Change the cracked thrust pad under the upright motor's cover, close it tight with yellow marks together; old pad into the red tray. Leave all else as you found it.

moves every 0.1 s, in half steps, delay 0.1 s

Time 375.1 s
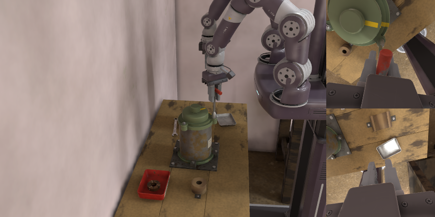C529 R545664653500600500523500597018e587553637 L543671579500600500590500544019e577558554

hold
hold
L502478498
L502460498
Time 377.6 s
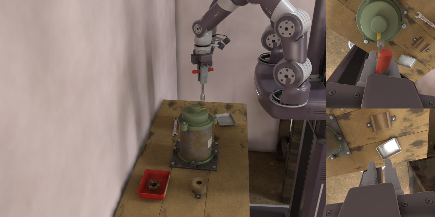C529 R545664653500600500523500597018e587553637 L531654589500600499464501593019e576556555

L474506522502406502500
L476510520500406502500
L475514518500404502500
L477518518500404502500
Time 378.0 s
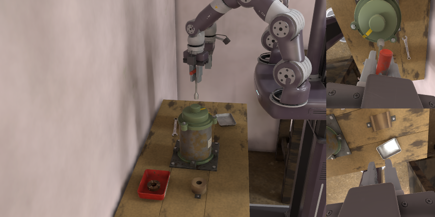C529 R545664653500600500523500597018e587553637 L525655594500600500411501546019e571559559

L479520518500406502500
L481522516500410502500
L485522511500418502500
L493512507500450502500
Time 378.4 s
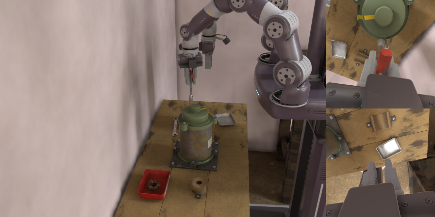C529 R545664653500600500523500597018e587553637 L519660598501600500403500476019e566564563

hold
L502498498
hold
hold
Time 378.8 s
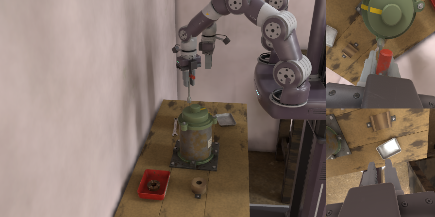C529 R545664653500600500523500597018e587553637 L518662599500600500411500455019e564566564

hold
L502496498
L502496496
hold
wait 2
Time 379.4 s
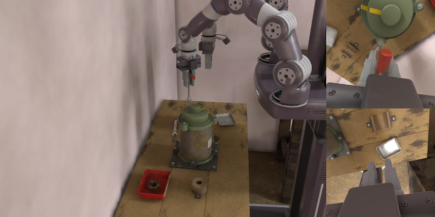C529 R545664653500600500523500597018e587553637 L518662599500600500411500455019e564566564

L500508504500498500500
L499520508
L499522506
L500518504
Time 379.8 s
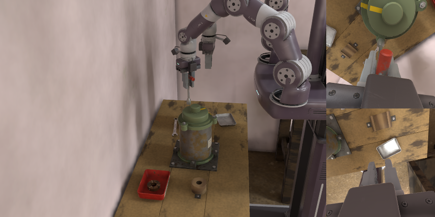C529 R545664653500600500523500597018e587553637 L518665600500600499411500454019e563568565

L502514500
L502514498
L502514498502500502500
L502512498
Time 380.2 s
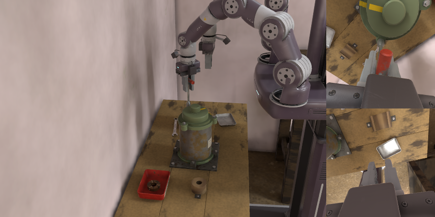C529 R545664653500600500523500597018e587553637 L517669601500600500411500454019e562570567

L502506498
hold
L504498498
hold
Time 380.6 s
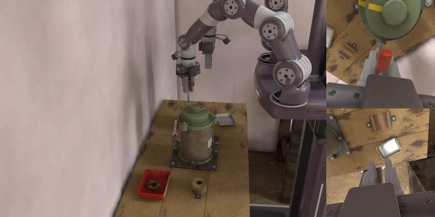C529 R545664653500600500523500597018e587553637 L517671601499600500411500454019e561571567

hold
hold
L502498498500546498500
L502498498500590498500
L502498498500604500500
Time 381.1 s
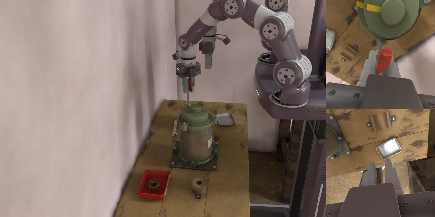C529 R545664653500600500523500597018e587553637 L517671601500600500405500468019e561571567

L502498498500604500500
L502498498500606498500
L502498498500606498500
L502498500500606498500
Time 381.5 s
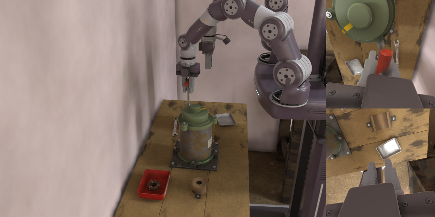C529 R545664653500600500523500597018e587553637 L517671601500600500411500546019e561571567

L502498500500606500500
L502498498502604500500
L502498498502604500500
L502498498500600500500
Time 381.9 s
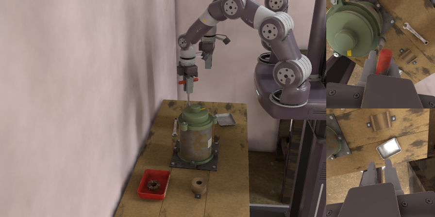C529 R545664653500600500523500597018e587553637 L517671601500600500471500596019e561571567

L502498500498594500500
L502498500500586500500
L502498498500578500500
L502498498500568500500
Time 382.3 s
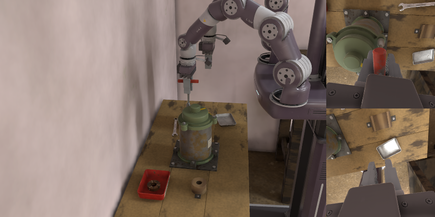C529 R545664653500600500523500597018e587553637 L517671601500600500538500592024e561571567

L502498500500560500500
L500498500500552500500
L502498500500542500500
L502498500500526500500
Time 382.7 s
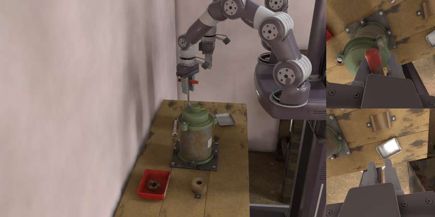C529 R545664653500600500523500597018e587553637 L517671601500600500573500568030e561571567

hold
hold
L502498500500520500500
L502498500500534500500
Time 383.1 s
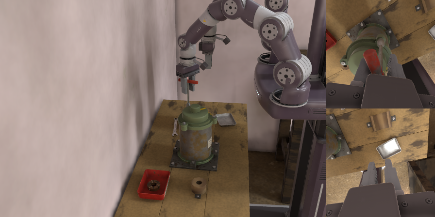C529 R545664653500600500523500597018e587553637 L517671601500600500579500561031e561571567

L502498498500536500500
L502498498500530500500
L502498498500522500500
hold
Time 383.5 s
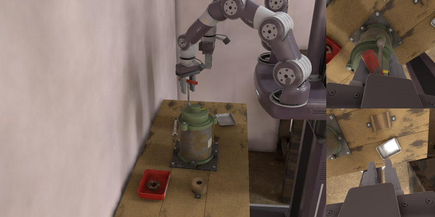C529 R545664653500600500523500597018e587553637 L517671601500600500589500546034e561571567

L502498498500510500500
L502498498500510500500
L502498498500512500500
hold
